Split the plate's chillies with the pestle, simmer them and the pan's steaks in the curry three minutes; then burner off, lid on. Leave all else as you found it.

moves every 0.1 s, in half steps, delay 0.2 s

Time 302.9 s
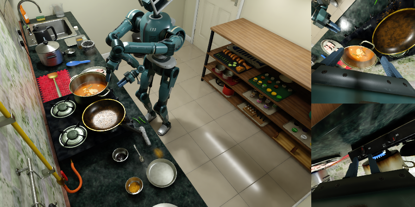C546 R428761552420539455539478411030e420691602 L433694499471595510468500405110e518659520

hold
hold
hold
hold
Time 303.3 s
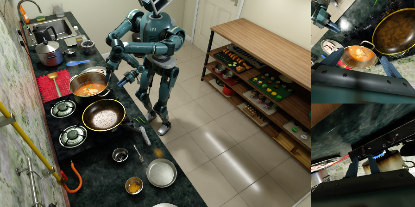C546 R428761552420539455539478411030e420691602 L433694499471595510468500405110e518659520

hold
hold
hold
hold
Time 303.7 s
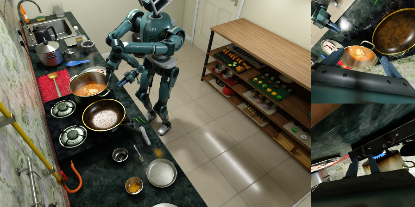C546 R428761552420539455539478411030e420691602 L433694499471595510468500405110e518659520

hold
hold
hold
hold
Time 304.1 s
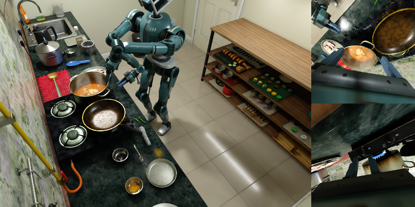C546 R428761552420539455539478411030e420691602 L433694499471595510468500405110e518659520

hold
hold
hold
hold
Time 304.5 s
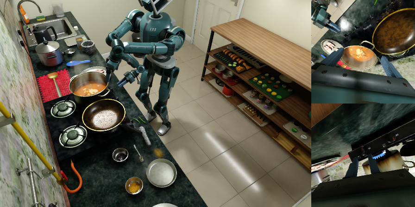C546 R428761552420539455539478411030e420691602 L433694499471595510468500405110e518659520

hold
hold
hold
hold
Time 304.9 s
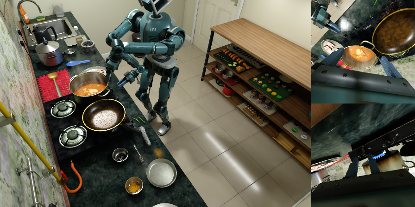C546 R428761552420539455539478411030e420691602 L433694499471595510468500405110e518659520

hold
hold
hold
hold
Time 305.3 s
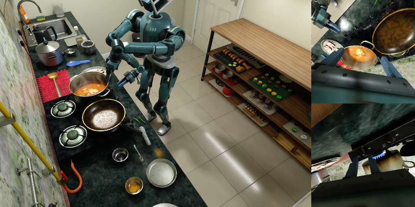C546 R428761552420539455539478411030e420691602 L433694499471595510468500405110e518659520

hold
hold
hold
hold
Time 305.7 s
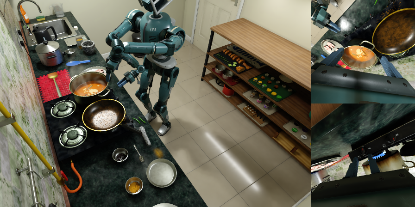C546 R428761552420539455539478411030e420691602 L433694499471595510468500405110e518659520

hold
hold
hold
hold
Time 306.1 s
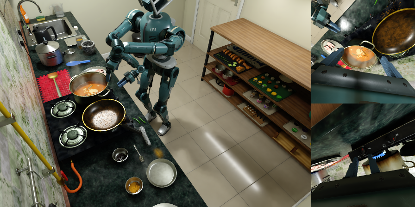C546 R428761552420539455539478411030e420691602 L433694499471595510468500405110e518659520

hold
hold
hold
hold
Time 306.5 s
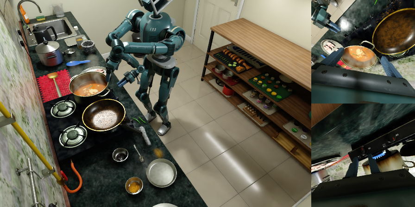C546 R428761552420539455539478411030e420691602 L433694499471595510468500405110e518659520

hold
hold
hold
hold
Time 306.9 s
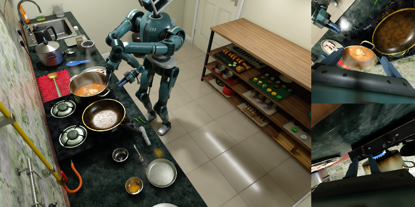C546 R428761552420539455539478411030e420691602 L433694499471595510468500405110e518659520

hold
hold
hold
hold
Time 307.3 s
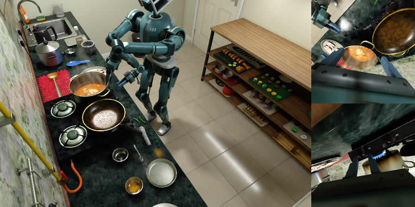C546 R428761552420539455539478411030e420691602 L433694499471595510468500405110e518659520

hold
hold
hold
hold
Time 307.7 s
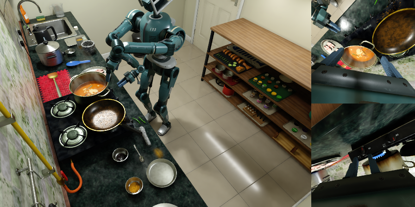C546 R428761552420539455539478411030e420691602 L433694499471595510468500405110e518659520

hold
hold
hold
hold
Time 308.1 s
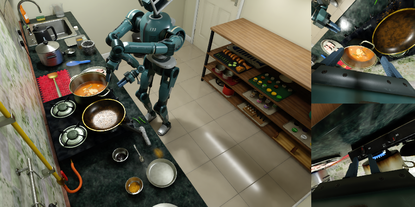C546 R428761552420539455539478411030e420691602 L433694499471595510468500405110e518659520

hold
hold
hold
hold
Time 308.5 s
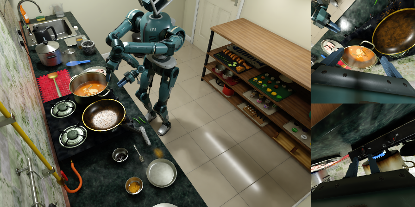C546 R428761552420539455539478411030e420691602 L433694499471595510468500405110e518659520

hold
hold
hold
hold
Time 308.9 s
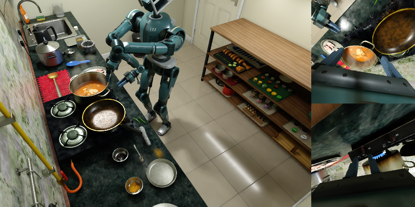C546 R428761552420539455539478411030e420691602 L433694499471595510468500405110e518659520

hold
hold
hold
hold
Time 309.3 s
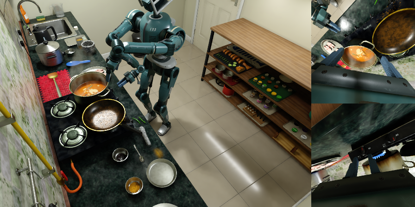C546 R428761552420539455539478411030e420691602 L433694499471595510468500405110e518659520

hold
hold
hold
hold
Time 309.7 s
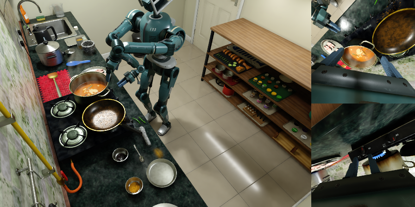C546 R428761552420539455539478411030e420691602 L433694499471595510468500405110e518659520

hold
hold
hold
hold
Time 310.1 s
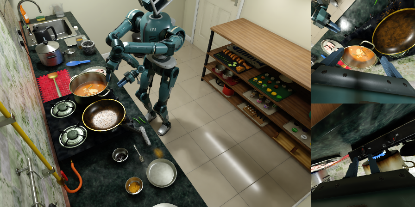C546 R428761552420539455539478411030e420691602 L433694499471595510468500405110e518659520

hold
hold
hold
hold
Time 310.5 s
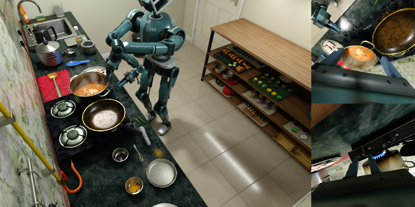C546 R428761552420539455539478411030e420691602 L433694499471595510468500405110e518659520

hold
hold
hold
hold
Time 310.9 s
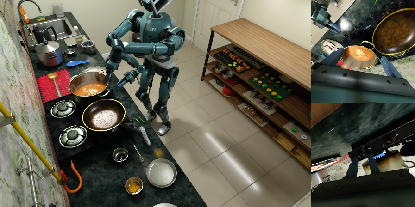C546 R428761552420539455539478411030e420691602 L433694499471595510468500405110e518659520

hold
hold
hold
hold
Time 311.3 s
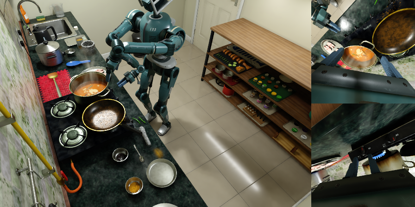C546 R428761552420539455539478411030e420691602 L433694499471595510468500405110e518659520

hold
hold
hold
hold
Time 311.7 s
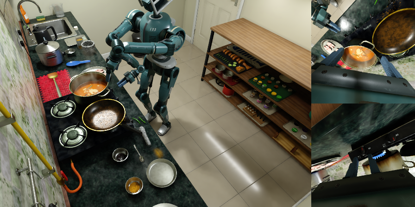C546 R428761552420539455539478411030e420691602 L433694499471595510468500405110e518659520

hold
hold
hold
hold
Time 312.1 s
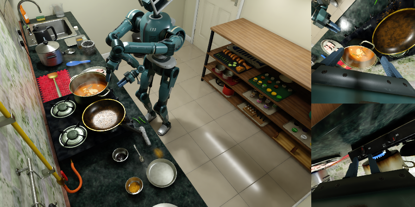C546 R428761552420539455539478411030e420691602 L433694499471595510468500405110e518659520

hold
hold
hold
hold
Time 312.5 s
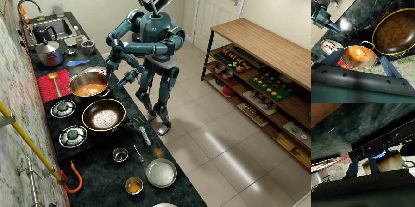C546 R428761552420539455539478411030e420691602 L433694499471595510468500405110e518659520

hold
hold
hold
hold
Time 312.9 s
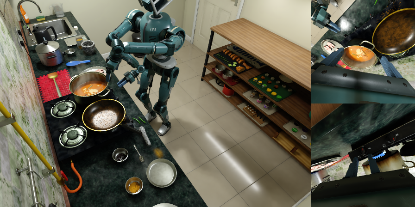C546 R428761552420539455539478411030e420691602 L433694499471595510468500405110e518659520

hold
hold
hold
hold
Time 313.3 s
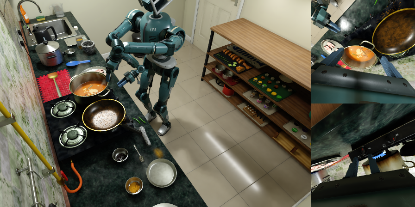C546 R428761552420539455539478411030e420691602 L433694499471595510468500405110e518659520

hold
hold
hold
hold
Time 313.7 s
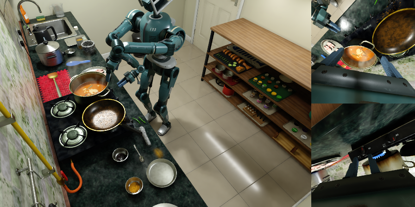C546 R428761552420539455539478411030e420691602 L433694499471595510468500405110e518659520

hold
hold
hold
hold
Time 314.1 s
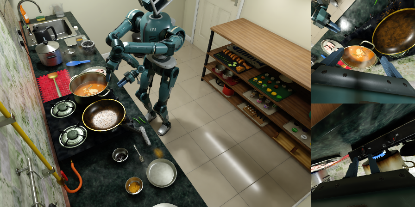C546 R428761552420539455539478411030e420691602 L433694499471595510468500405110e518659520

hold
hold
hold
hold
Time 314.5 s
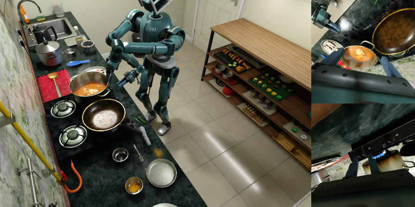C546 R428761552420539455539478411030e420691602 L433694499471595510468500405110e518659520

hold
hold
hold
hold
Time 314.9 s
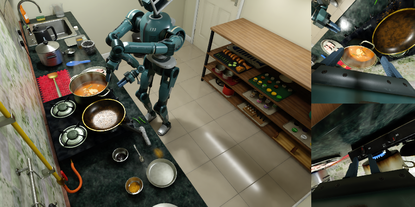C546 R428761552420539455539478411030e420691602 L433694499471595510468500405110e518659520

hold
hold
hold
hold
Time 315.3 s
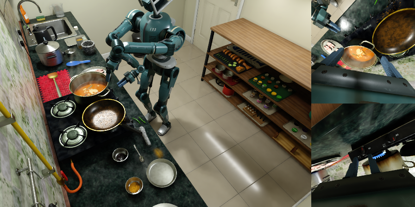C546 R428761552420539455539478411030e420691602 L433694499471595510468500405110e518659520

hold
hold
hold
hold
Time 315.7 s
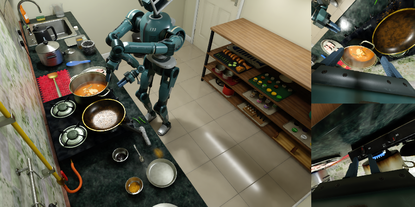C546 R428761552420539455539478411030e420691602 L433694499471595510468500405110e518659520

hold
hold
hold
hold
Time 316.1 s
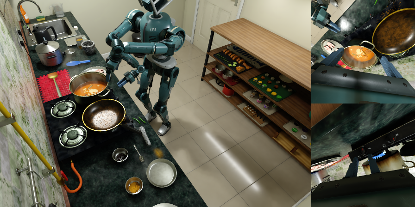C546 R428761552420539455539478411030e420691602 L433694499471595510468500405110e518659520

hold
hold
hold
hold
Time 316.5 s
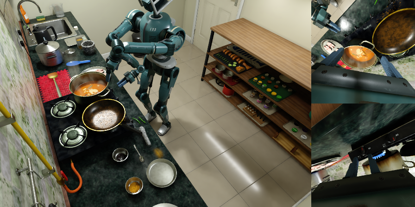C546 R428761552420539455539478411030e420691602 L433694499471595510468500405110e518659520

hold
hold
hold
hold
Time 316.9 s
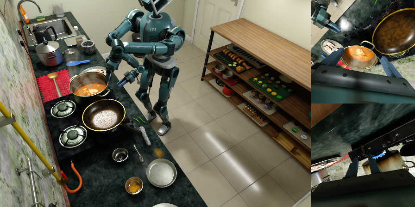C546 R428761552420539455539478411030e420691602 L433694499471595510468500405110e518659520

hold
hold
hold
hold
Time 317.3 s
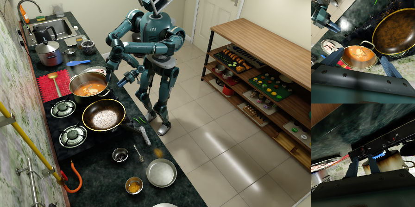C546 R428761552420539455539478411030e420691602 L433694499471595510468500405110e518659520

hold
hold
hold
hold
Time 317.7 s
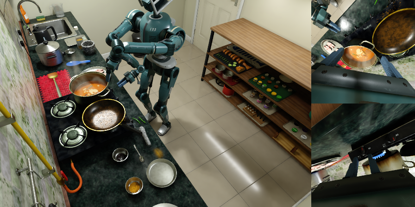C546 R428761552420539455539478411030e420691602 L433694499471595510468500405110e518659520

hold
hold
hold
hold
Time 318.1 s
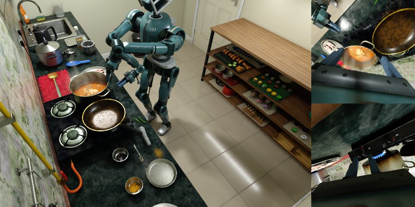C546 R428761552420539455539478411030e420691602 L433694499471595510468500405110e518659520

hold
hold
hold
hold
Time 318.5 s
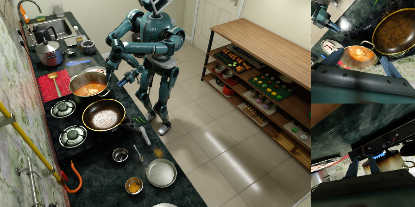C546 R428761552420539455539478411030e420691602 L433694499471595510468500405110e518659520

hold
hold
hold
hold
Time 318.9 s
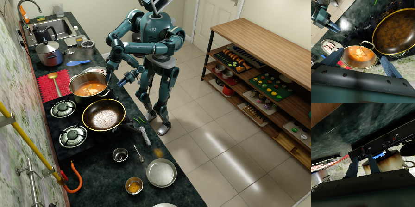C546 R428761552420539455539478411030e420691602 L433694499471595510468500405110e518659520

hold
hold
hold
hold
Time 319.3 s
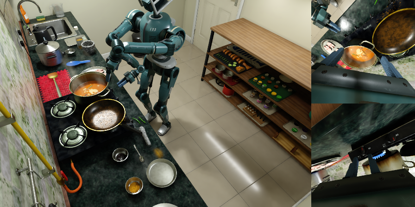C546 R428761552420539455539478411030e420691602 L433694499471595510468500405110e518659520

hold
hold
hold
hold
